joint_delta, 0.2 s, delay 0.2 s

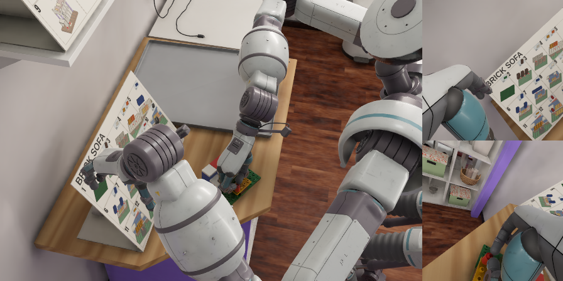R joints 131 8 -98 120 65 -49 49, 448 305 53, -4 6 -100, 25 97 5, 1, tips 24 41 134, 28 68 136, 9 56 79. L joints 53 76 27 108 79 -100 12, 578 605 302, 0 0 -100, -100 0 0, 119, tips 21 14 152, 30 -130 154, 6 -130 154. Torso joints 291. Base. Camera 107 1064 1183, 32 -58 -75, -87 -49 1

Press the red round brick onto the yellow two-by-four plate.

R497499499499496500501499t500506498i501495497m500500500
